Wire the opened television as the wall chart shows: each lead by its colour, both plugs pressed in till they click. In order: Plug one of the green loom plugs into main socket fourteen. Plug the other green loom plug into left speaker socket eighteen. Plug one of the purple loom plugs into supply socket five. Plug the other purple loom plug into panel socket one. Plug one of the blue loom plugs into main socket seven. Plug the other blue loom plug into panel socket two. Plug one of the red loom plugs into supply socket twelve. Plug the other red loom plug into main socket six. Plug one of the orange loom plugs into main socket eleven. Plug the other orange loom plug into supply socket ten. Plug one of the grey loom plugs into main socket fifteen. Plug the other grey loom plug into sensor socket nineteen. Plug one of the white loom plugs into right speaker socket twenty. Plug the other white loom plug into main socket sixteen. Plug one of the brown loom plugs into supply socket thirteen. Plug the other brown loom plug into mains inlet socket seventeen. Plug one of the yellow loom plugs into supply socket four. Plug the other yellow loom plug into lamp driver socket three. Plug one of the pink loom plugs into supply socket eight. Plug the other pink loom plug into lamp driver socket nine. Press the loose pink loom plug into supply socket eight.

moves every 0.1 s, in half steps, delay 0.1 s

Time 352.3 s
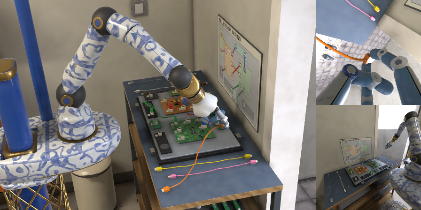C529 R536703573553584514580445523023t500529603i515503649m486504649e440617608

R456426498494484519500
R463436502491480519500
R472448507491474519500
R479458514490468520500
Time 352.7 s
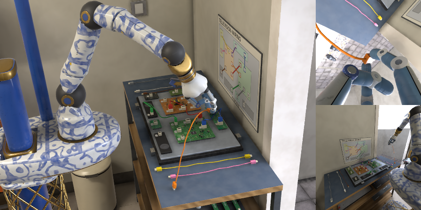C529 R527689573542589515583455534023t500529603i515503649m486504649e436615609

R489470517487462520500
R495480523484458521500e532514510
R503492530481454521500
R507500534480452522500
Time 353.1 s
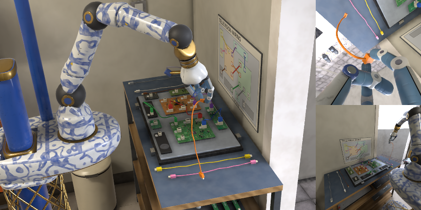C529 R523683577525596515575471560023t500529603i515503649m486504649e439617610

R510504534478452521500
R511504535477450517500
R510504536474448514500
R509504535472452513500
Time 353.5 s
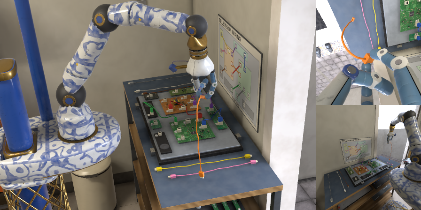C529 R525683584507600504549493587023t500529603i515503649m486504649e446620614

R507504534474454511500
R507504531475456507500
R506504529478460504500
R504504528479464505500
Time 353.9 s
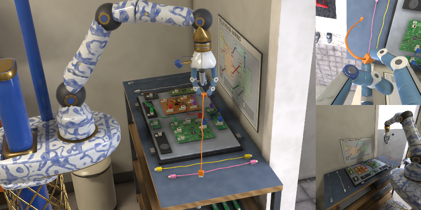C529 R526684591501599485515515598023t500529603i515503649m486504649e446620620

R504502522482470502500
R504502517485474502500
R501500514487478502500
R503502511490484499500
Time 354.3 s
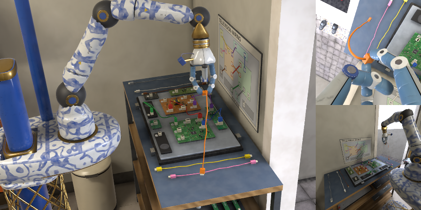C529 R527685596504596472490528595023t500529603i515503649m486504649e444619624

R502500507493490499500
R499500504497494500500
hold
hold
